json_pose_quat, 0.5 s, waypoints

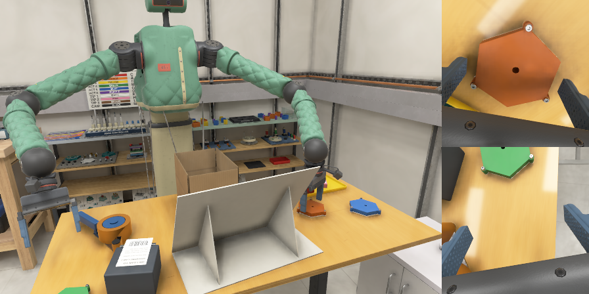R 955 -482 124, 48 12 -87, 25 -97 0, 110. L 920 370 36, 0 0 -100, 45 -90 0, 110. Base. Camera 1733 -239 570, -91 29 -30, 31 95 -3
{"right": {"position": [0.955, -0.482, 0.124], "rotation": [0.032, -0.958, -0.122, -0.256], "gripper": 0.110}, "left": {"position": [0.920, 0.370, 0.036], "rotation": [0.001, -0.973, -0.229, 0.002], "gripper": 0.110}, "base": [0.000, 0.000, 0.000]}

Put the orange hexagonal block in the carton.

{"right": {"position": [0.954, -0.482, 0.125], "rotation": [0.033, -0.958, -0.122, -0.257]}, "left": {"position": [0.920, 0.371, 0.016], "rotation": [0.002, -0.973, -0.229, -0.001]}}
